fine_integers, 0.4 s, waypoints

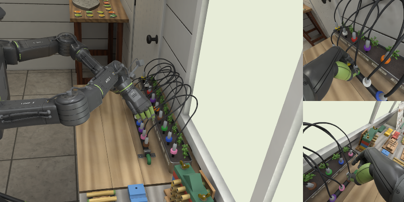R 636 -109 186, 42 18 -89, 38 -93 -1, 16, tips 15 25 124, 15 68 126, 7 44 74, -10 40 66, -21 39 59. L 637 142 75, 43 -22 -88, -42 -91 2, 0, tips 18 -37 124, 16 -59 125, 7 -45 63, -10 -43 56, -22 -42 51. Base. Camera 327 -1168 936, 24 82 -53, 97 -23 9
63550,-10868,18573,-29024,-5639,-6973,1565,1478,2530,12421,1518,6811,12564,666,4379,7384,-995,3999,6570,-2137,3868,5933,63664,14223,7546,28635,-6292,7201,0,1827,-3730,12356,1575,-5916,12472,668,-4492,6305,-998,-4295,5614,-2185,-4174,5123,0,0,0

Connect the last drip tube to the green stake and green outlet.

63595,-10854,18557,-29031,-5640,-6958,1545,1466,2482,12431,1530,6854,12518,655,4399,7328,-1002,4003,6587,-2068,3952,5867,63175,13967,5462,28658,-6317,6859,0,2026,-7029,10655,2266,-2641,10716,665,-4490,6315,-1008,-4320,5597,-2151,-4174,5122,-2,-2,-2
